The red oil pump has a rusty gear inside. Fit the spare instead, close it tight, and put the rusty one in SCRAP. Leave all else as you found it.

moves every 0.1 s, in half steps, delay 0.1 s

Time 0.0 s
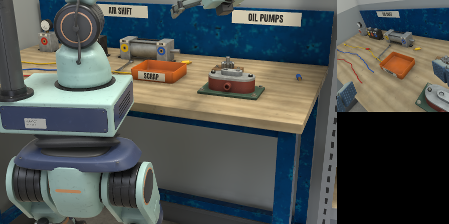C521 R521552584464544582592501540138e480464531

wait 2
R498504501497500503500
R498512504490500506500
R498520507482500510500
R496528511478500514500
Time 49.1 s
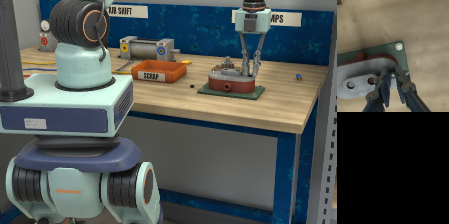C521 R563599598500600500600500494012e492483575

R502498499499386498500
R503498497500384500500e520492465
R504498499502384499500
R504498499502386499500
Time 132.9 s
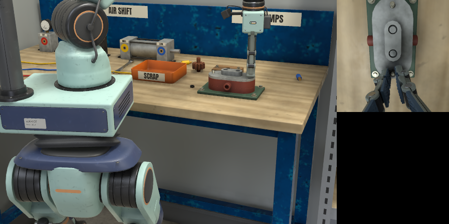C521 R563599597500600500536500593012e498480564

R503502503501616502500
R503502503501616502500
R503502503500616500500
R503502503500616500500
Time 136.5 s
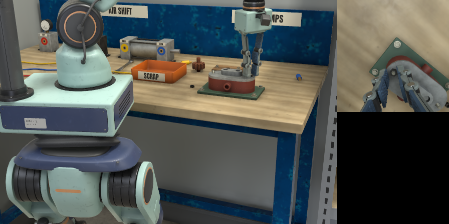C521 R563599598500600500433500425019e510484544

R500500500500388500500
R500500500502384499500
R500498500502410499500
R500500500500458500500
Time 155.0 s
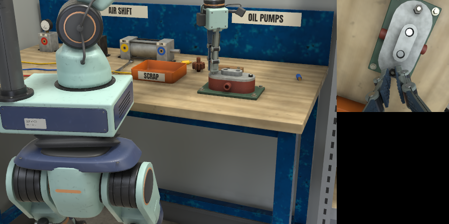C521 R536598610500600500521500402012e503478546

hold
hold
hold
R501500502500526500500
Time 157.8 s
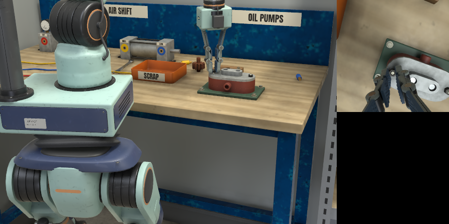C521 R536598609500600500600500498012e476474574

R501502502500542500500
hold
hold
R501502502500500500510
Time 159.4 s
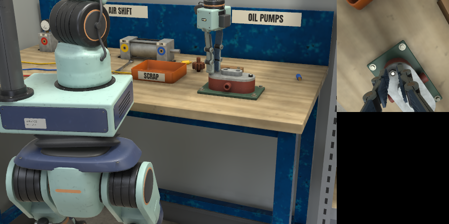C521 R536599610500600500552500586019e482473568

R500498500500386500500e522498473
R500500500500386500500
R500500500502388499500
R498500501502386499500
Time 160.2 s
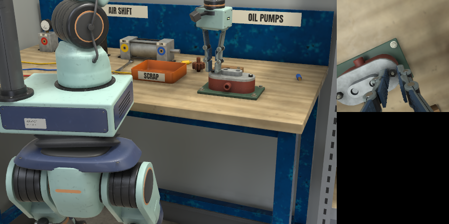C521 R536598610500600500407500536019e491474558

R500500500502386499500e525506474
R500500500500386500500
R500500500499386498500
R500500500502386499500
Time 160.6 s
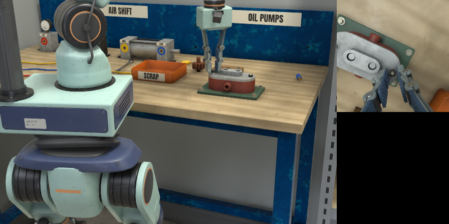C521 R536598610500600500413500452019e496475553

R500500500502386499500
R500500500500386500500
R498500501500386500500
R500500500502394499500e528514471
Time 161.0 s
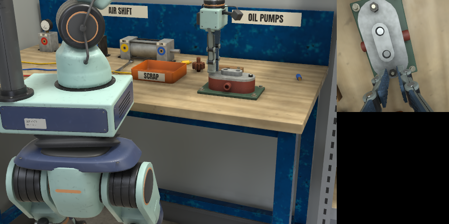C521 R536598610500600500481500402019e501477548

R499500498502434499500
R500500500
hold
hold
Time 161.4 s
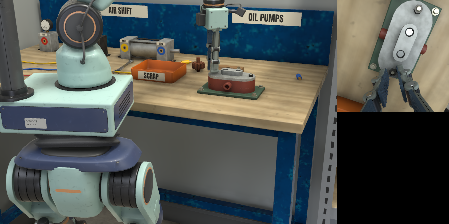C521 R536598610500600500521500402019e504478545

R500500500500500500481
hold
hold
hold
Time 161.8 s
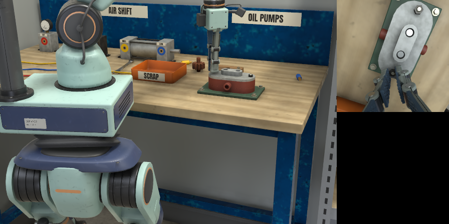C521 R536598610500600500521500402013e504478545

hold
hold
R498500501500508500500
R498500501500548500500
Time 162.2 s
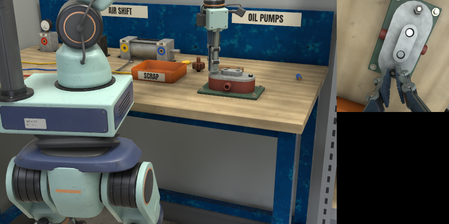C521 R536598610500600500519500402012e504478546

R500500500500592503500
R500500500500612503500
R500500500498614501500
R500500500498614501500
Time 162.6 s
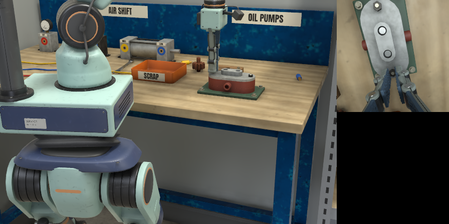C521 R536598610500600500444500417012e498476551

R500502500498614501500
R500502500498614501500
R500502500498612501500
R500502500498614501500e484496519
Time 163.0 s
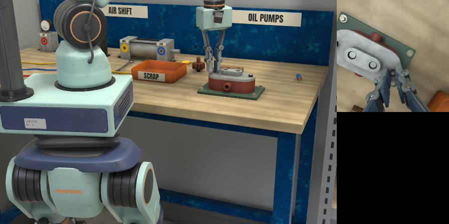C521 R536598610501600500400501499012e493474556

R500502500500614503500
R500502500500616503500
R500502500498614501500
R500502500498614501500
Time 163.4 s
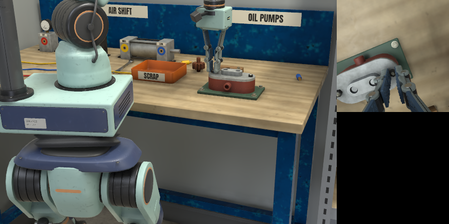C521 R536598610500600500428500569012e489473561

R500502500500614503500
R500502500500612503500
R500502500500614500500
R500502500500614500500
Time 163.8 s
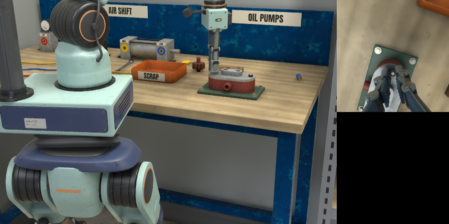C521 R536598610500600500506500600012e484473566

R500502500501616502500e486502517
R500502500500614500500
R500502500498614501500
R500502500501614502500
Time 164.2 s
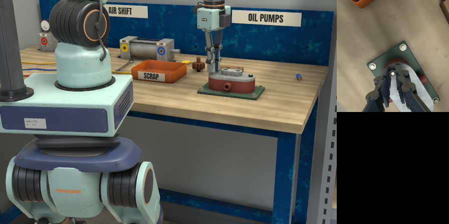C521 R536598610500600500586500550012e480473570

R500502500500612500500
R500502500498614501500
R500502500498608501500e486506520
R501502502500568500500
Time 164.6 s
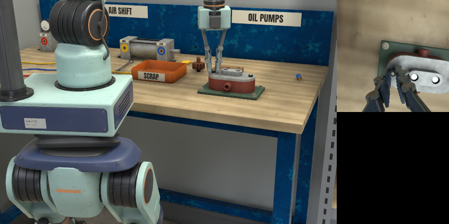C521 R536598610500600500598500479012e476474575

hold
hold
R501502502500500500500
hold
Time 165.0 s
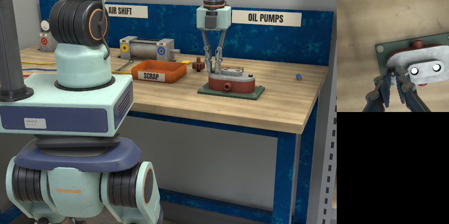C521 R536598610500600500595500468012e475474576

hold
R501502502500498500510
R501502502500498500507
hold
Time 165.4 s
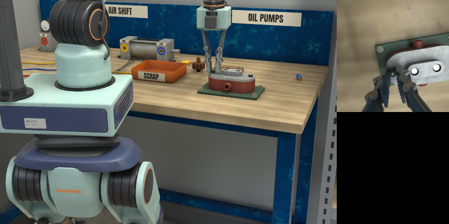C521 R536599610500600500595500469022e475475576

hold
R502500499500492500500
R500500500500452500500
R500500500500408500500
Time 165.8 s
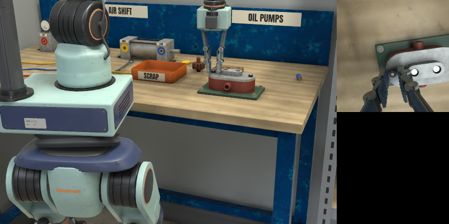C521 R536599610500600500599500484019e476474575

R500498500500388500500
R500500500500386500500
R500500500500386500500
R500500500502386499500
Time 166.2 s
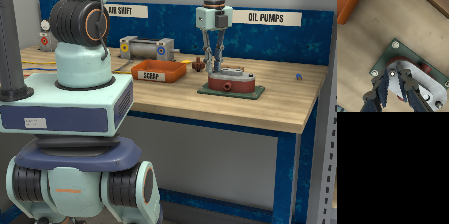C521 R536599610500600500569500573019e481473570

R500500500502386499500
R499500498500386500500
R500500500500386500500
R500500500500384500500
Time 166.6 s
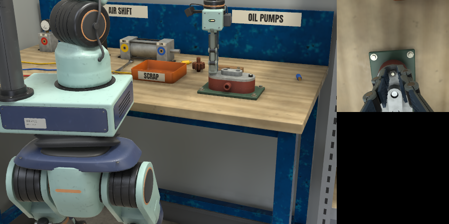C521 R536599610500600500489500599019e485473565

R500500500500386500500e522500473
R500500500500386500500
R500500500502386499500
R498500501502384499500
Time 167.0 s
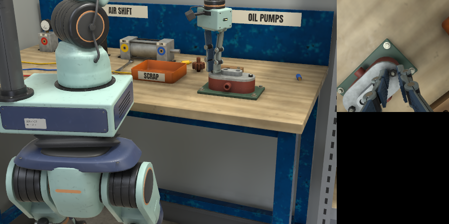C521 R536599610500600500423500564019e489473560

R499500498500386500500
R500500500500386500500
R500500500502386499500
R500500500502386499500
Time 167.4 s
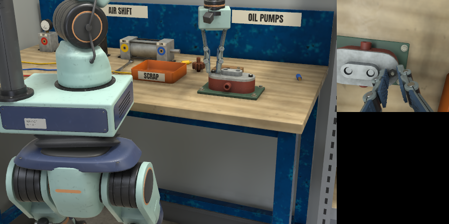C521 R536599610500600500404500472019e494474556

R500500500499386498500e526508475
R500500500499384498500
R500500500502388499500
R500500500502386499500
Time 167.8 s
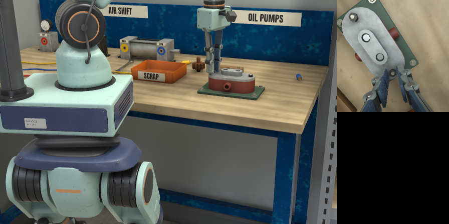C521 R536599610500600500450500413019e499476550

R500500500500386500500
R500500500500394500500
R500500500500434500500
R500500500500478500500
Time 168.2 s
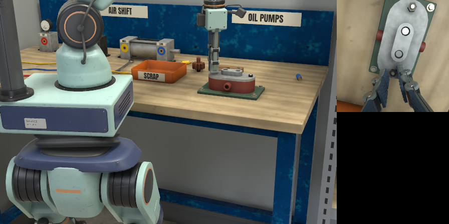C521 R536599610500600500521500402019e504478546

R498500501
hold
R499500498500502500481
hold
hold
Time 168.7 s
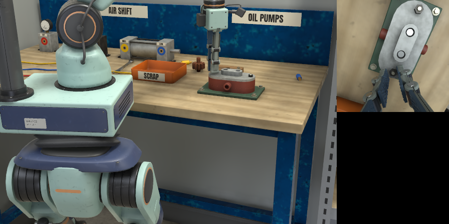C521 R536599610500600500521500402016e504478546

hold
hold
hold
R501500502500508500500
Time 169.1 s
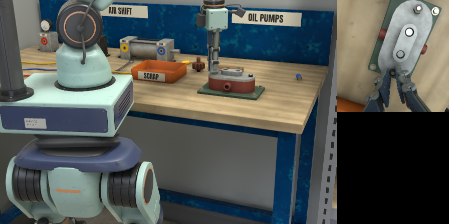C521 R536599610500600500521500402012e503478546

R501500502500548500500
R501500502501590502500
R500502500501610502500
R500502500498614501500e478490521
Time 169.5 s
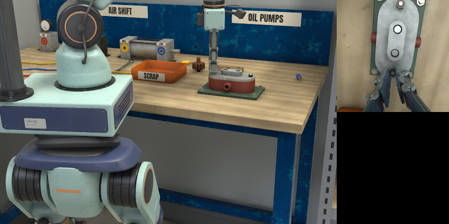C521 R536599610500600500475500403012e500476550

R500502500498616501500
R500502500498614501500
R500502500498616501500
R500502500498614501500
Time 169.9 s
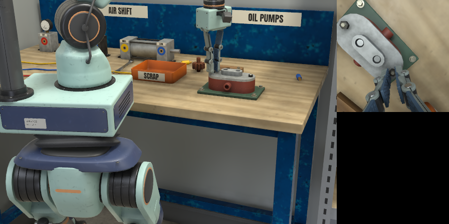C521 R536599610500600500410500457012e494474555

R500502500500616503500
R499502498500614503500
R499502498500614503500
R499502498498614501500e486500517
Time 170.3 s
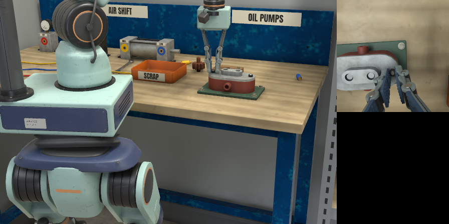C521 R536599610501600501414500551012e489473560

R499502498500616503500
R499502498500614503500
R499502498500614503500
R497502500500612503500
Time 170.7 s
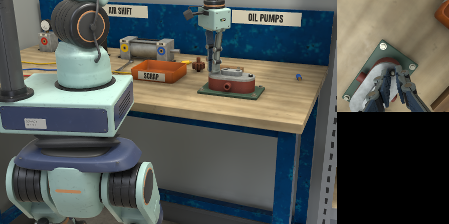C521 R536599610501600500484500599012e485473564

R497502500500614503500
R498502501498614501500
R498502501498614501500
R498502501500612503500
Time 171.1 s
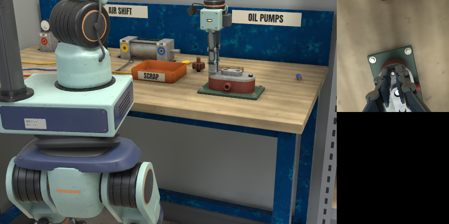C521 R536599610500600500557500582012e481473569

R498502501501616502500
R498502501500614500500
R500502503498614501500e486506520
R501502502500608500500
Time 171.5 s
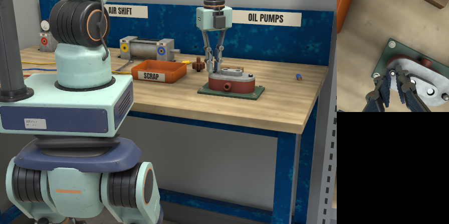C521 R536599609500600500600500509012e477474574

R501502502500564500500
R501502502500524500500
hold
hold
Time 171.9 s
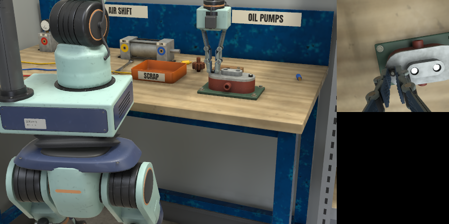C521 R536599609500600500595500468012e475475576

R501502502500498500510
R501502502500498500507
hold
hold
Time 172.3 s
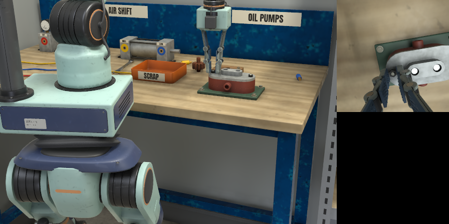C521 R536599610500600500595500469019e475475576

R500500500500492500500
R500500500500450500500
R500500500500408500500
R502500499500388500500
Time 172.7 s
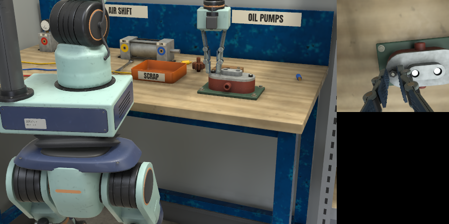C521 R536599610500600500600500504019e477474574

R500500500502384499500
R500500500502386499500
R500500500500386500500
R500500500500386500500
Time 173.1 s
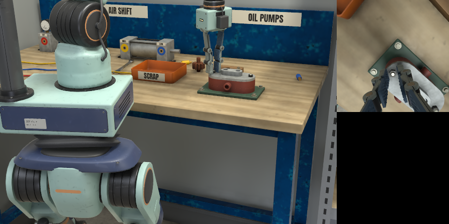C521 R536599610500600500561500579019e482473569

R500498500500386500500
R500498500500386500500
R500500500500386500500
R500502500502386499500e523500475
